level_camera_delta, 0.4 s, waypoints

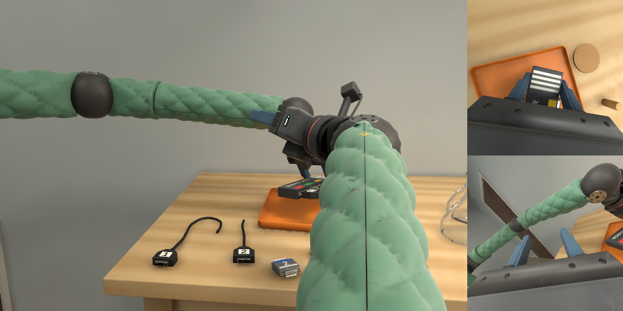R 66 61 622, -52 -9 85, 76 42 50, 58. L 227 244 880, 39 86 32, 74 -8 -66, 56. Camera 313, 0 19 98, 100 1 0

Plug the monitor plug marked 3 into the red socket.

R500500500500500500500 L506539503508501504490
